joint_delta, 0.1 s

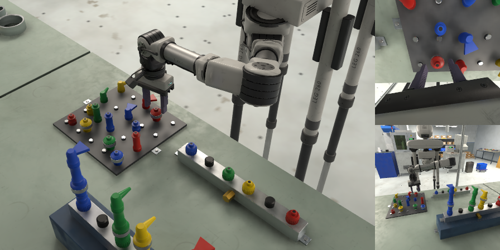R joints -38 107 86 133 75 82 75, 542 -171 56, 1 1 -100, 20 -98 -1, 51. Torso joints 592. Base. Camera 1262 645 966, -54 -51 -67, -69 73 0

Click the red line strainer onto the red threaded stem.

R508486537506535482490500 B500500500
